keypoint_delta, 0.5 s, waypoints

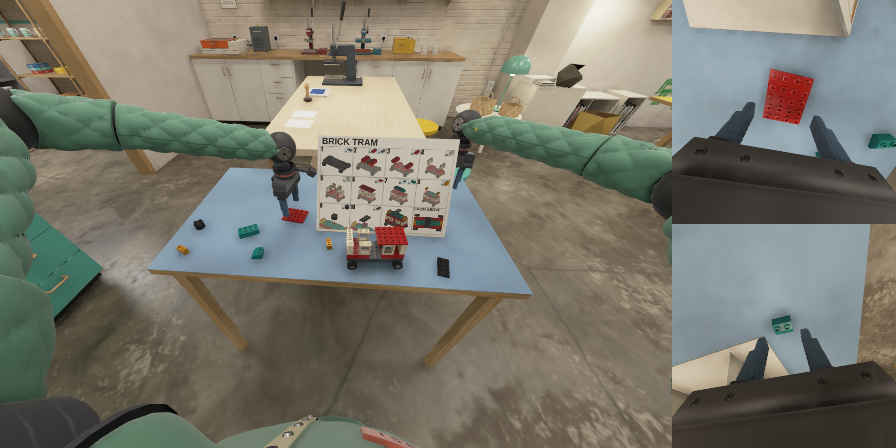R 418 475 711, -5 97 -24, 98 0 -21, 46. L -158 492 611, 0 100 0, -25 0 -97, 78. Base. Head 6 43. Camera 540, 0 69 72, 100 0 0

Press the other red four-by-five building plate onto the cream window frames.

R500500500500500501500500499 L500534499501501502499499502 B500500500
